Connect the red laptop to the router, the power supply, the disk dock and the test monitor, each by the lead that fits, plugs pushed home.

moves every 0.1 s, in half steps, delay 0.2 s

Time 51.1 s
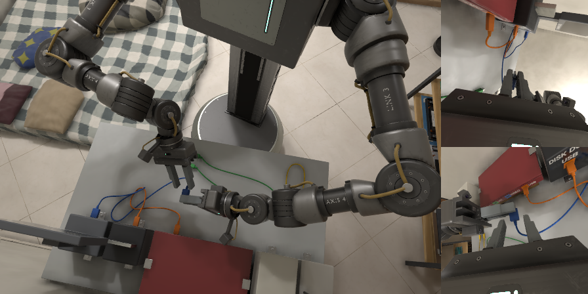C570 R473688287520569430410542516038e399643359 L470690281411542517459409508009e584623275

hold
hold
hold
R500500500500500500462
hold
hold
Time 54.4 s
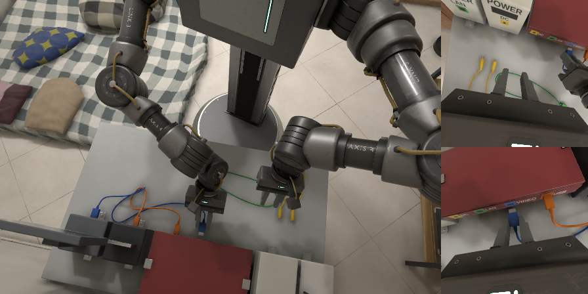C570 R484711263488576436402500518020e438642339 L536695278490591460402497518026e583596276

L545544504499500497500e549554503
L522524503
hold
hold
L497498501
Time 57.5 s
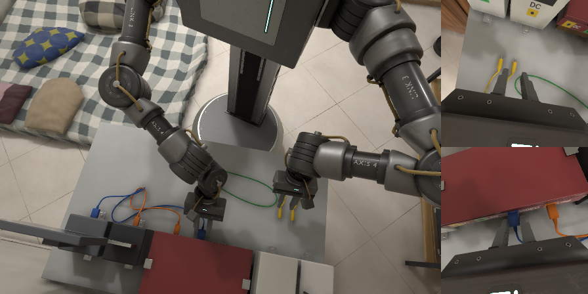C570 R484711259488576436402500518035e440640338 L545707278493591459402500518026e592609276

R503452524 L500532494
R509428545505502497500 L499530496
R514420568511500497500 L499530496
R518424588518500497500e505446485 L497530495
R520436597522500497500e507402477 L498530493
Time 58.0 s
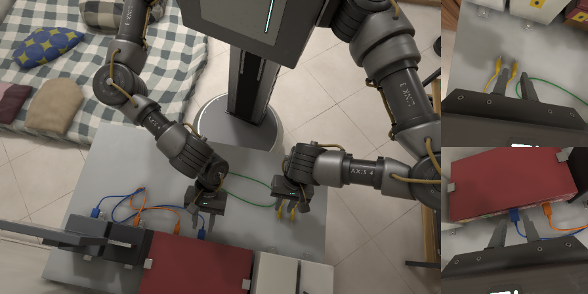C570 R485701265489578438402501519035e437637338 L545714277493591459402500518026e595619277

R516454589522502497500e511384478 L499524496
R509470570519502500500e507406485 L501516496
R502486540513502500500e506446494 L500508500
R499494516
R499500504
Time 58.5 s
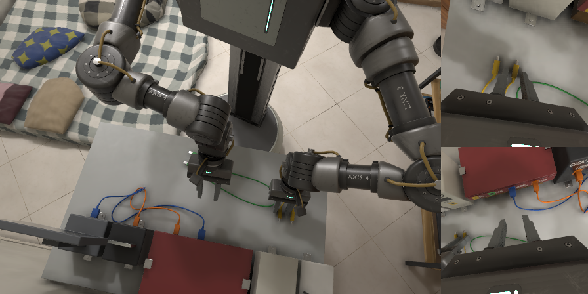C570 R489688284491586449402500518035e438617334 L545720276492591459402500518026e596623277

L498500499499500502473
hold
hold
L500498500
hold
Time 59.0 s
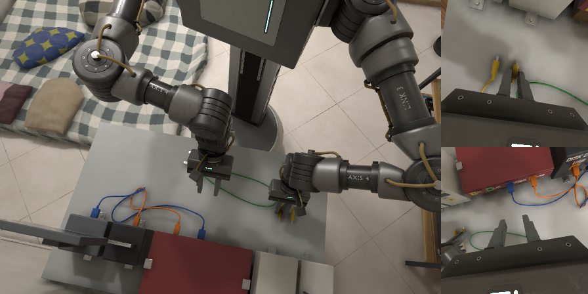C570 R489688285491587451402500519035e438616334 L545721276492591459402499518010e597623278

hold
hold
L500472500
L498442499
L494414487
L490412474501500498500e495424496
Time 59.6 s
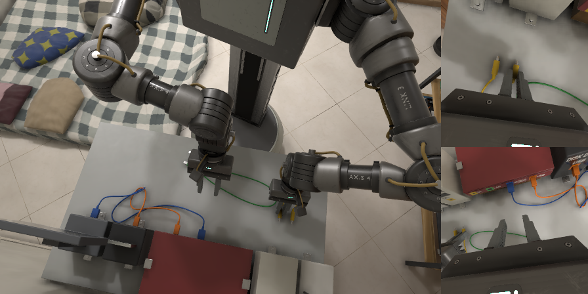C570 R489688285491587451402500519035e438616334 L545717275491591459402499518010e597619277

L477450440
L469498414499502497500
L472528409
L481530422
L491520451
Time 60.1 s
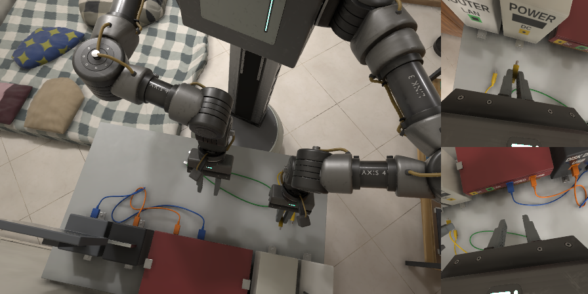C570 R488688286491587451402500519035e439616334 L540706263492591459402501519010e596612277

L494508473
hold
hold
hold
L500500494502498501500
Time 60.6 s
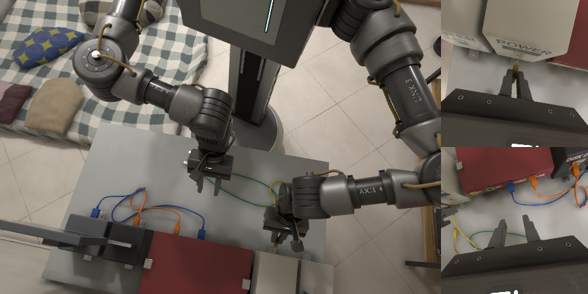C570 R489688286491587451402500519035e439616334 L538709254492591458402500519010e596614277

L499498489
L500498487
L499498489500498500500
L497500489
L495500488
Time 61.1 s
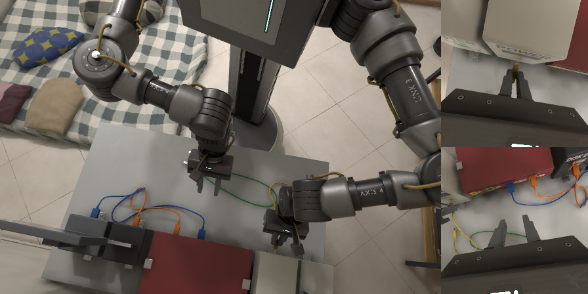C570 R488688285491587451402500519035e439616334 L538709252492591459402500518010e596614277

L498502487
L497502482497500501500
L497502476496500501500
L495502469e492496498
hold
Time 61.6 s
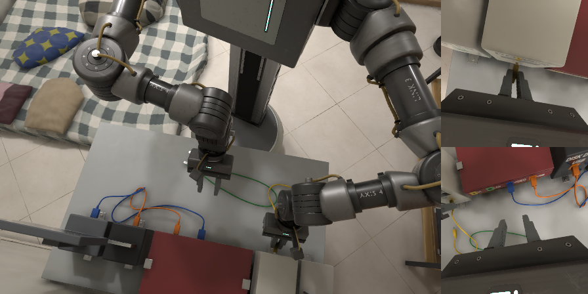C570 R489688286491587451402500519035e439616334 L538709250492591459402500518010e596614277

L498500480
L499500491
L502500501497500501500
L501500503
L501500503
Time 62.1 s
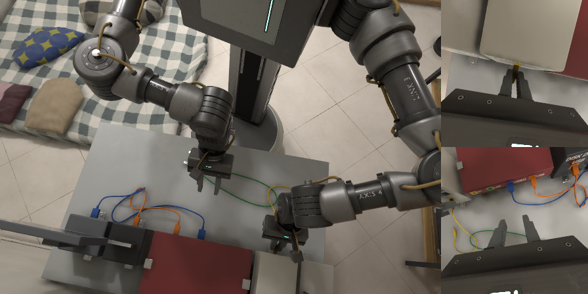C570 R489688286491587451402500519035e439616334 L537710249492591459402500518010e595613277

hold
hold
hold
R484500503e483484501 L501500503501500498515
R466500508e469470505
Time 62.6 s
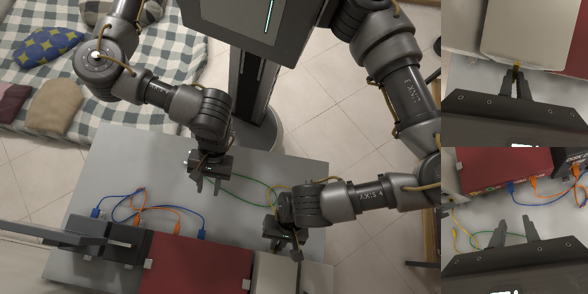C570 R488688285491587451402500519035e438616334 L537710249492591459402500518010e596613277

R444498511e451458508
R435500513e447450515 L499494502
R442500511e456452513 L500476506
R457500509e469462511 L503454516
R477498505e483476507 L513438531
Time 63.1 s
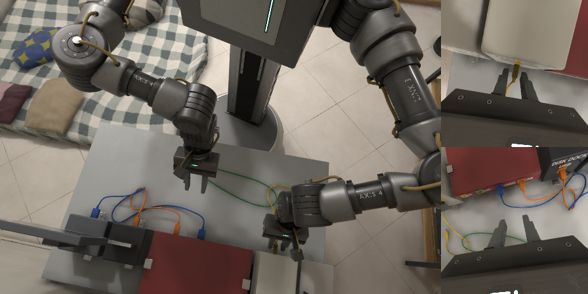C570 R477688288491587451402500519035e429607336 L538708250493591459402501518025e595612277

L528444549
L544474565
L557512573500502500500
R500500500 L562534574
L561538572
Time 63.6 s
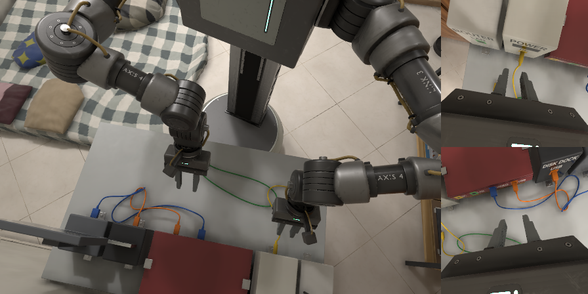C570 R474688288491587451402500519035e427604337 L545700262492591459402500519025e604607279

L551532563
L537524548500502500500e529518514
L521512528
hold
hold
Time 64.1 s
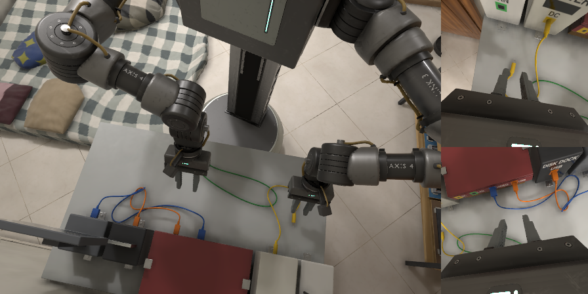C570 R474688288491587451402500519035e427604337 L557707275492591459402500520025e612613282

hold
L500500500
L500504500
L500520494
L497538489
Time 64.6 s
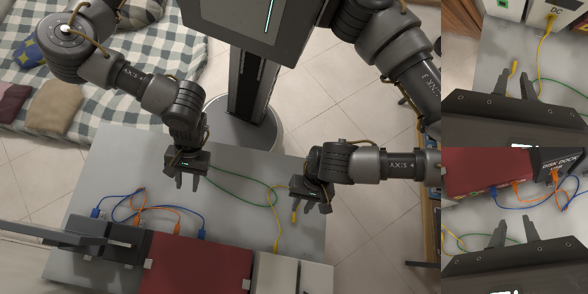C570 R474688288491587451402500519035e427604337 L557707275492591459402500520025e612613282

L496554486
L496558486
L497548489
L498532493
L501516498
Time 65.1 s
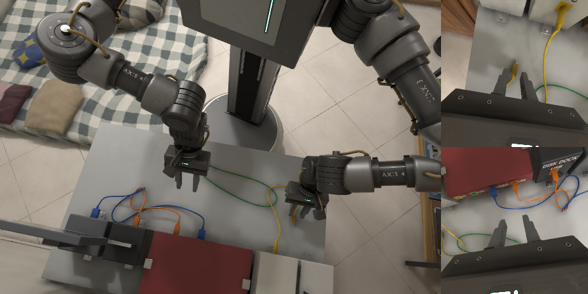C570 R474688288491587451402500519035e427604337 L556718272492591459402500520025e613621283

L500506500
hold
L499498502500500500475
hold
L500500500
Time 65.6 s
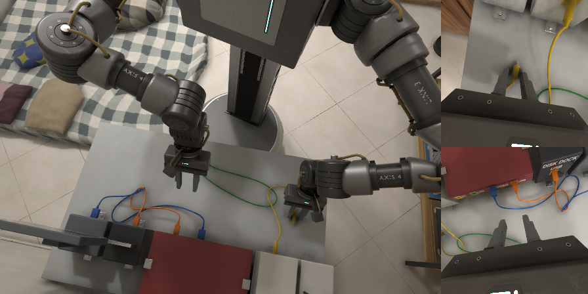C570 R474688288491587451402500519035e427604337 L556721272492591459402500520025e613623284

hold
L500500500
hold
hold
R498500508504516499493e523480495 L500472500
R493502517511536497500e549454491 L496444499
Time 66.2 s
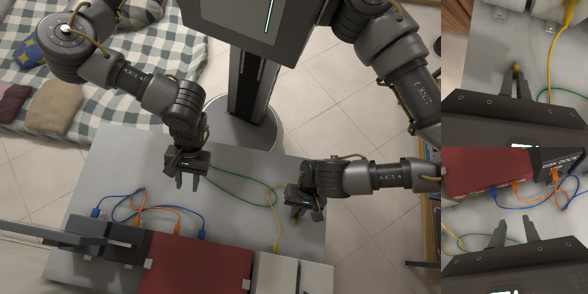C570 R474688288491587451402500519035e427604337 L556720272492591459402500520010e613623284

R491500527516560495500e571436489 L484414497e478438484
R489500534520576492500e568452492 L465410497e451430476
R488500538519586487500e554466494 L431436493e408448464
R487502540520588483500e534476498 L399472489501498498500e374472460
R489504541517588480500e515484500 L378500486e357492463
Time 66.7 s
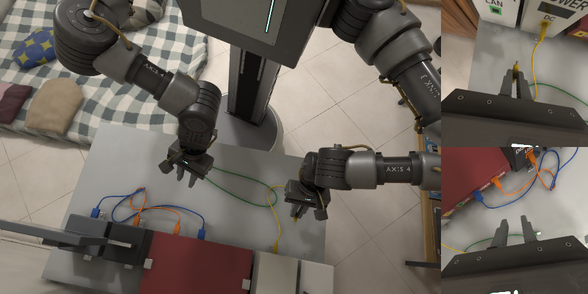C570 R472688295477593471423500563028e440593335 L550704271491591459402500520010e606611280

R492502537513588479500e497486503 L376510486500498500500e361504475
R497502537509588478500e475498505 L382516481e378512486
R499498535508588475500e460498508 L395518473e403516494
R499500535504588474500e441502513 L426524455e446518499
R497506535500586475500e430514515 L461526445
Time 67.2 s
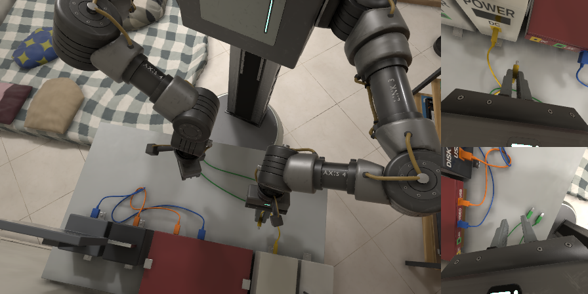C570 R470689304483599497486500599028e438591336 L521706267493591459402500519010e574611274

R496532539497576478500 L487518454
R497558543495560484500 L498506472
R495574542497536491500 L499500489
R493570536
R494544519
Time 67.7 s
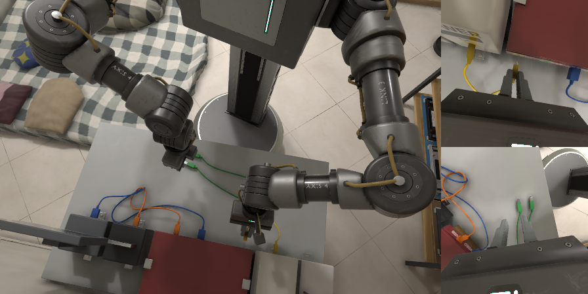C570 R469698313499600500542500591028e422601339 L516710258492591459402500519010e572614274

R498520508500500500500
hold
hold
hold
L499498496500498500500
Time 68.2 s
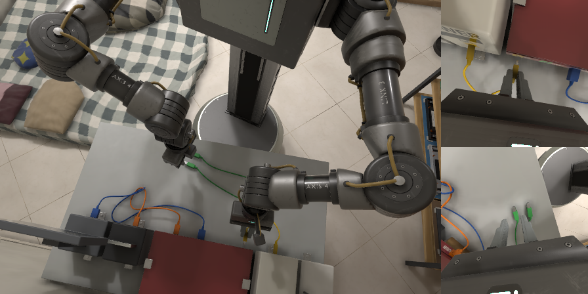C570 R469704316500600500543500590028e421606339 L516710258492591459402500519010e572614274

L499496489
L500496487
L499498489
L499500489
L497500489
